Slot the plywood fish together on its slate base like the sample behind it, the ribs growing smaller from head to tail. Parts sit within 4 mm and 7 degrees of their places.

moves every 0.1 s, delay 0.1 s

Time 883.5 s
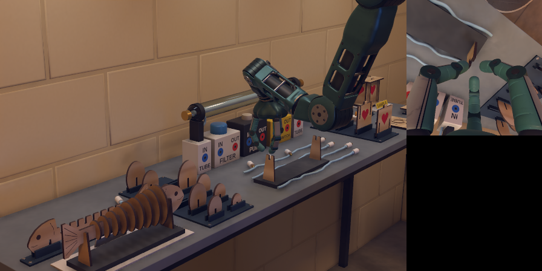C517 R548646715499600498435497424022t500481652i516509652m483510652e579605656

R500483500
R500494500
hold
hold
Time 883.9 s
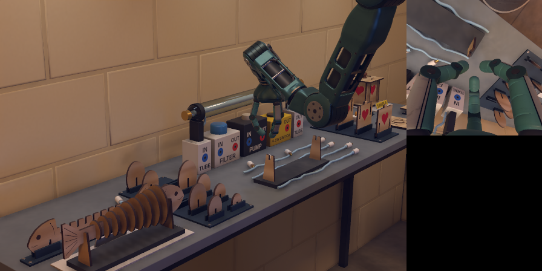C517 R548636715499600497435497424022t500481652i516509652m483510652e577604658

hold
B501500503
B505500511
B511500524
R498500499 B516501537
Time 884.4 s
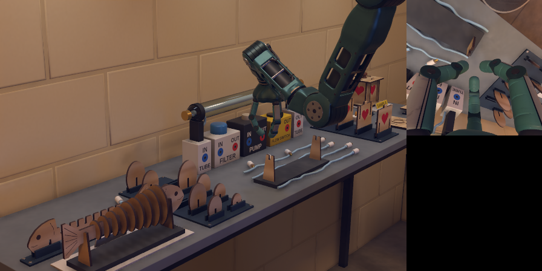C517 R546636715499600497435497424022t500481652i516509652m483510652e576604658

B521501549
B526501558
B530502566
R499500499 B533502574
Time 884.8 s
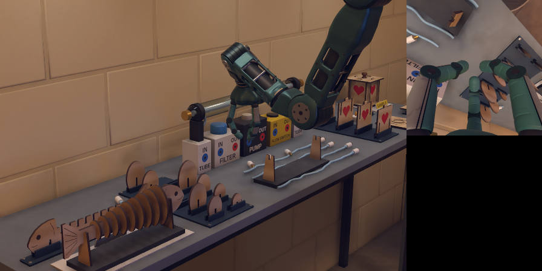C517 R527636706499600497446497416022t500481652i516509652m483510652e564604654

R499500499500499500500 B534503578
B536503579
B536503580
B536503577
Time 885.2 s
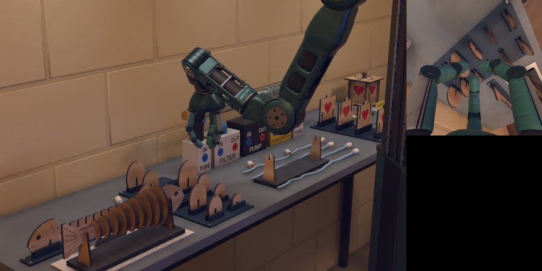C517 R498636685500600497467497406022t500481652i516509652m483510652e546604642

B533503575
B531502569
B527502560
B524501551
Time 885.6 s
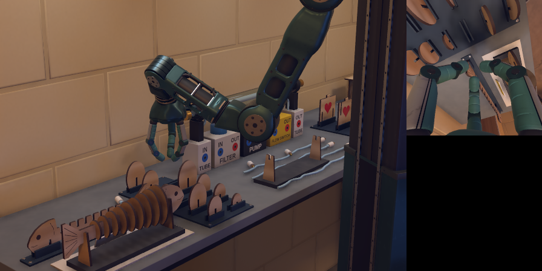C517 R472636656501600497490497401022t500481652i516509652m483510652e528604625

B519501542
R501500501 B514501531
B508501519
R502500502
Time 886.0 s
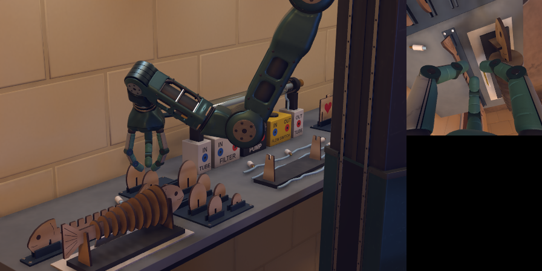C517 R463636641501600497501497400022t500481652i516509652m483510652e523604618

hold
R502499502
R500499501500501500500
hold
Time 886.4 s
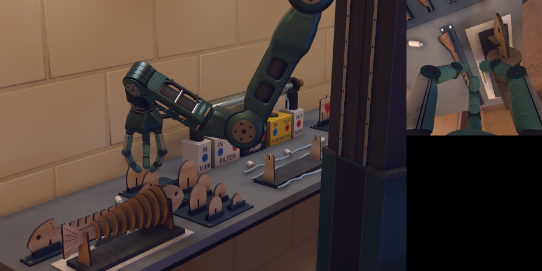C517 R463636641501600497502497400022t500481652i516509652m483510652e523604617

hold
hold
R501500500
hold
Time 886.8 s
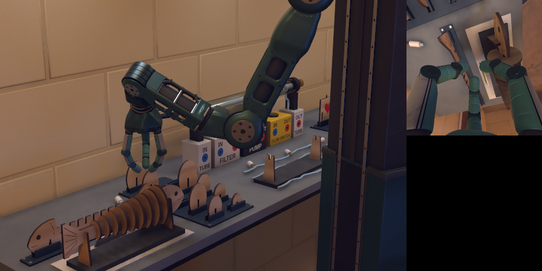C517 R463636640501600497501497400022t500481652i516509652m483510652e523604617

hold
R495495497500499500500 B500500500
R488492492500496500500
R479499486500491500500
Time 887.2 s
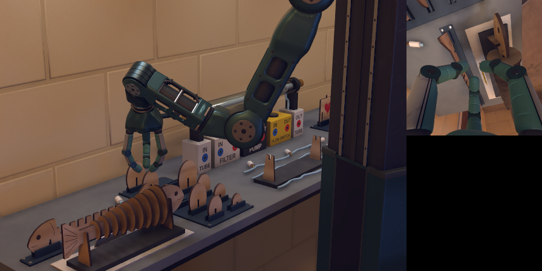C517 R462635640501600497502497400022t500481652i516509652m483510652e521603617

R473509483501485500500
R471514481501482500500
R470513481500481501500
R471513481500481501500
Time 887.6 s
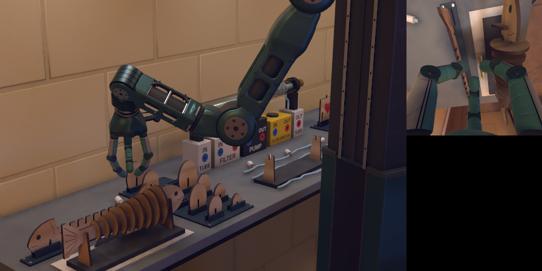C517 R452638634502600499520498402022t500481652i516509652m483510652e517601615

R471513482500482501500
R472514482500482501500
R471513482500481502500
R472513481501481502500
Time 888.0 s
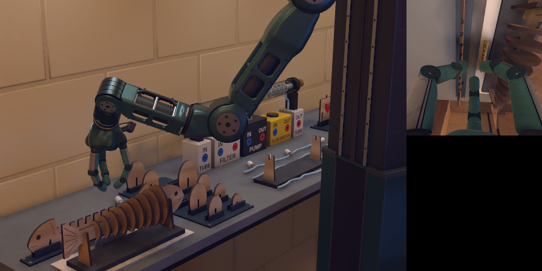C517 R440643626502600499545498411022t500481652i516509652m483510652e512598612

R471513481500482501500
R470515481500482501500
R471516482500483501500
R480519487500489501500
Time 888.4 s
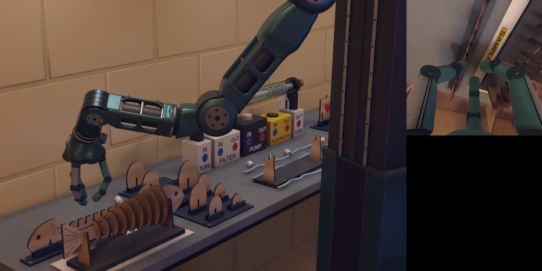C517 R428649618501600500567499426022t500481652i516509652m483510652e505594610

R490519493500495501500
R498513498
R500504500
hold
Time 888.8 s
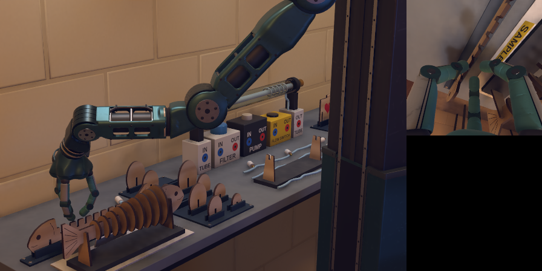C517 R422656615501600500575500434022t500481652i516509652m483510652e500590608

hold
R499507501
R499514501
R499517501
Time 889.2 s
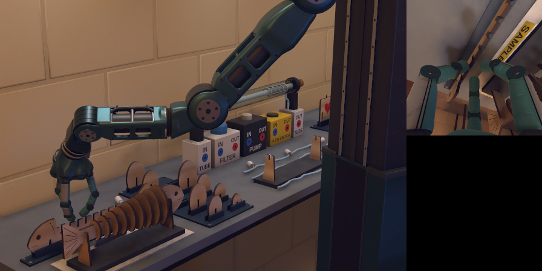C517 R422658615500600500575500434022t500481652i516509652m483510652e500589608

R500517500t500503500i499499500m502499500
R500516500t500505500i497498500m504498500
R500514500
R500509500t500505500i497498500m504498500
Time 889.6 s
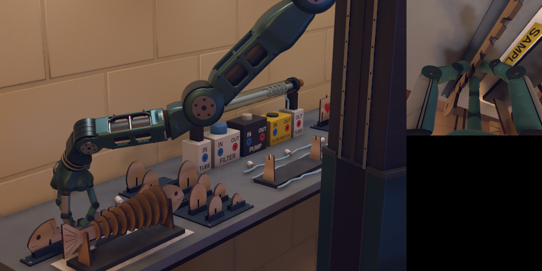C517 R422665615500600500575500434017t500484652i515508652m485509652e497587608

Rt500505500i497498500m504498500
Rt500501500i497498500m504498500
Rt500499500i496498501m501500500
Ri496498500
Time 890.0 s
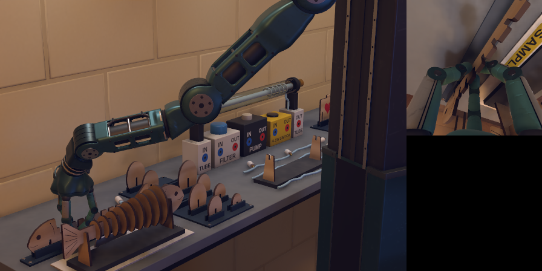C517 R422667615500600500575500434011t500487653i513507652m488507653e497587608

Ri495497500
Ri494497499
Ri494497499
Rt500508497i491495495m508495496
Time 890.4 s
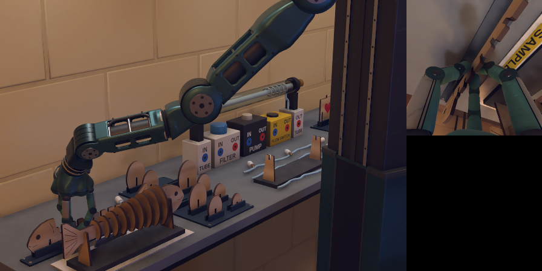C517 R422667615500600500575500434010t500485653i509505653m488507653e497587608

Rt500521489i477486482m523487484
R499498500t500531479i466480466m534480470
R499490500t500534475i464479461m532481468
R500481500i464479463m533481468
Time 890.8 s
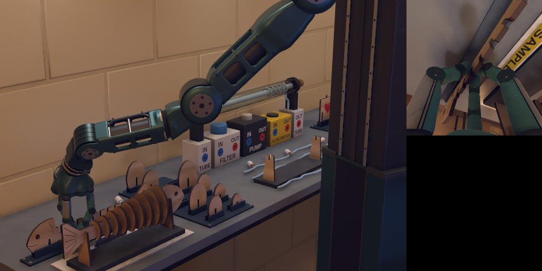C517 R422666615500600500575500434001t500487653i506503652m494503649e497587608

R500470500t500533476
R500463500
R500455500
R500451500
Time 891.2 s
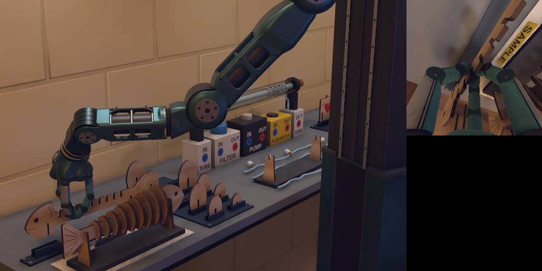C517 R422655615500600500575500434000t500487652i505503651m495503649e500590608

R500449500
R500453500
R500468500
R500484500
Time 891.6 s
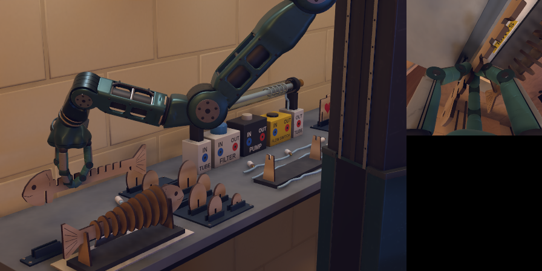C517 R422635615500600500575500434000t500487652i505503651m495503649e500590608

hold
hold
R500500500
hold
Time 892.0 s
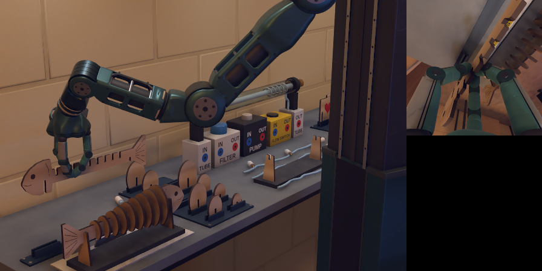C517 R422631615500600500575500434000t500487652i505503651m495503649e499589608

hold
B496500499
B488500498
B478500497
B470500497
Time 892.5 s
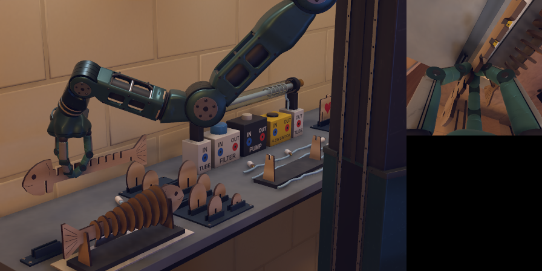C517 R423631616501600500575500433000t500487652i505503651m495503649e501589610

B462500496
B454500495
B447500493
B441500492
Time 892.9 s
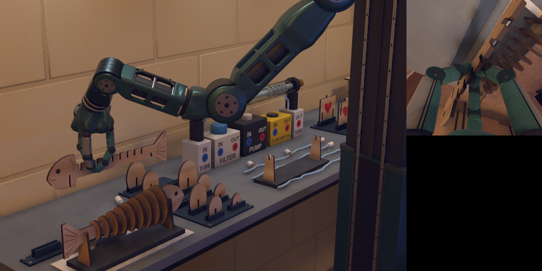C517 R439631627500600500573500432000t500487652i505503651m495503649e519589620

B436500491
B432500490
B429501489
B427501489
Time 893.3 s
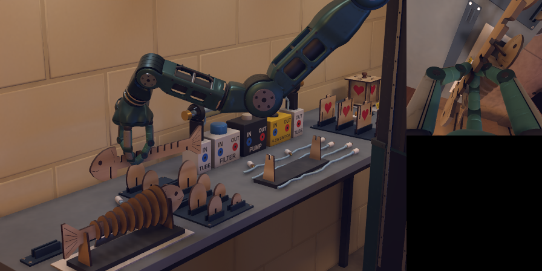C517 R460631640500600500572500431000t500487652i505503651m495503649e537589631

B426501490
B427501491
B429501490
B431501491
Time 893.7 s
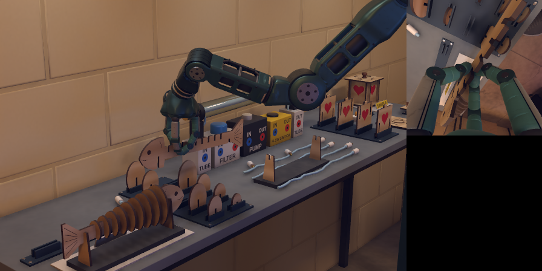C517 R488631658500600500570500428000t500487652i505503651m495503649e564589646

B435500492
B440500492
B445500492
B452500492
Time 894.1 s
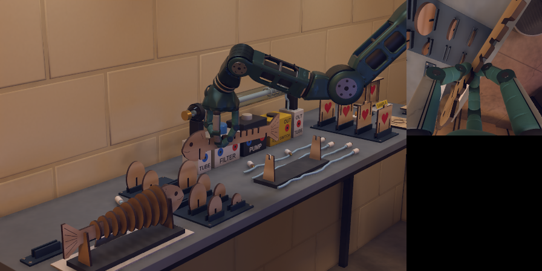C517 R514631673500600500568500427000t500487652i505503651m495503649e589589659

B460500494
B468500494
B476500496
B485500498
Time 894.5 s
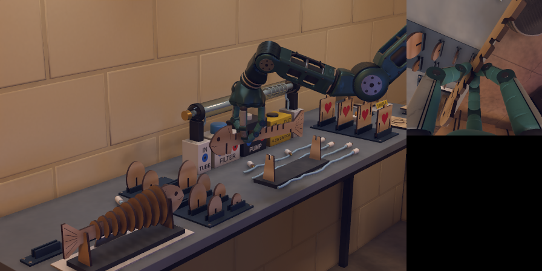C517 R530631682500600500567500425000t500487652i505503651m495503649e606589667

hold
hold
hold
R501495503 B499500500
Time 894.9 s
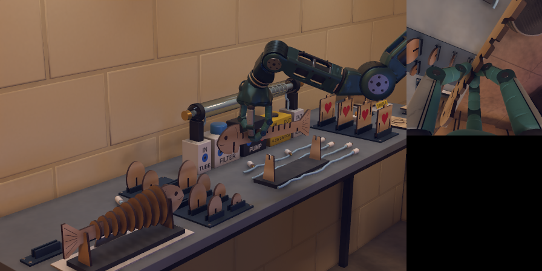C517 R533631684500600500566500425000t500487652i505503651m495503649e609589668

R507489510
R516494524500499501500
R523505535499497501500
R525512541499496500500
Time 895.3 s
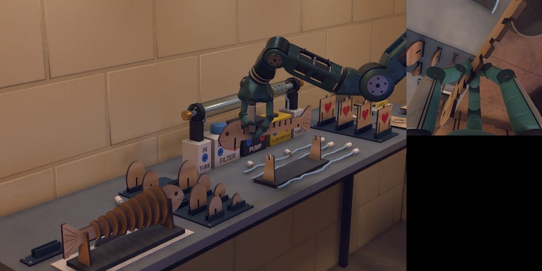C517 R536629689500600500567501426000t500487652i505503651m495503649e611590670

R524513541500496500500
R525513541500496500500
R526512542500496501500
R527511542500497501500
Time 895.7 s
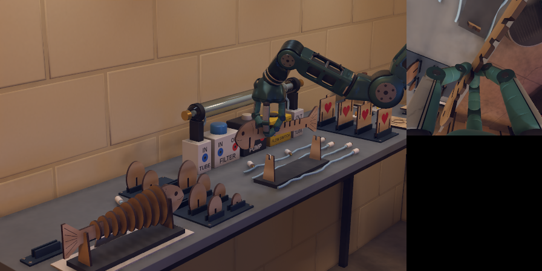C517 R547634706499600499571500429000t500487652i505503651m495503649e621597678

R527512542500497501500
R525513540499497500500
R522514537500497500500
R514516525
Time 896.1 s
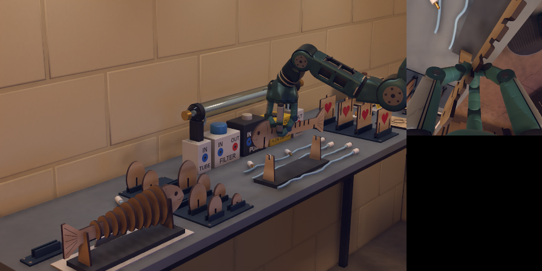C517 R558639723498600498574500433000t500487652i505503651m495503649e629600685

R507518511500499500500
R502512502
hold
hold
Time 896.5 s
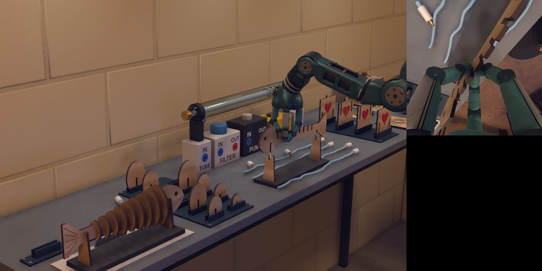C517 R562645730498600498575500434000t500487652i505503651m495503649e632601687

hold
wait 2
R501501500
R502503500500500501500
R502504501
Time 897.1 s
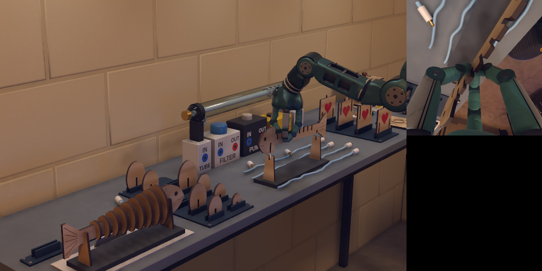C517 R562646730498600498575500434000t500487652i505503651m495503649e633601686

R502504501
R502504501
R501505500
R500506500
